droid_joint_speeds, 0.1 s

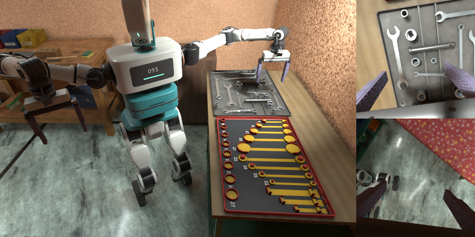R joints 19 113 5 116 -59 101 -153, 299 -411 258, 0 0 -100, 0 -100 0, 128. L joints 87 111 -75 90 -89 102 -49, 224 659 142, 0 0 -100, -48 -88 0, 128. Torso joints 342. Base. Camera 1028 -267 787, -72 30 -63, 43 90 -5

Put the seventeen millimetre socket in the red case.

[0.00, 0.00, 0.00, 0.00, 0.00, 0.00, 0.00, 0.00, -0.01, 0.02, -0.07, 0.02, 0.01, -0.09, 0.00, 0.31, 0.000, 0.000, 0.000, 0.00]
